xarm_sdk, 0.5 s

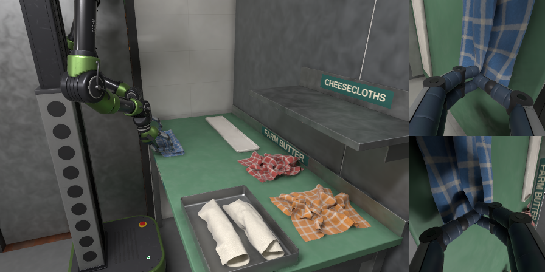R 305 -74 836, 73 0 -68, 68 1 73, 0, tips 0 -5 142, 12 5 144, -12 6 145. L 301 184 835, 73 0 -68, -68 0 -73, 0, tips 0 4 142, 12 -5 145, -12 -5 145. Base. Camera 104 -1257 1393, 28 88 -39, 95 -31 -1
right.set_servo_cartesian([304.8, -73.6, 835.7, 132.9, 0.3, 90.5])
right.set_gripper_position(0)
right.move_thumb(0.0, -4.9, 141.5)
right.move_index(11.5, 5.4, 144.4)
right.move_middle(-11.5, 5.8, 144.8)
left.set_servo_cartesian([300.8, 184.2, 835.0, -133.0, 0.1, -89.8])
left.set_gripper_position(0)
left.move_thumb(0.0, 4.3, 141.8)
left.move_index(11.5, -5.2, 145.0)
left.move_middle(-11.5, -4.9, 144.8)
base.move(0.0, 0.0, 0.0)

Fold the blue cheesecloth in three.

right.set_servo_cartesian([302.5, -73.2, 831.0, 132.2, 0.1, 90.4])
right.move_thumb(0.0, 7.2, 135.3)
right.move_index(11.5, -4.8, 140.0)
right.move_middle(-11.5, -5.6, 139.5)
left.set_servo_cartesian([298.4, 184.4, 830.8, -132.1, -0.3, -90.0])
left.move_thumb(0.0, -8.1, 135.4)
left.move_index(11.5, 6.9, 139.8)
left.move_middle(-11.5, 6.3, 139.6)
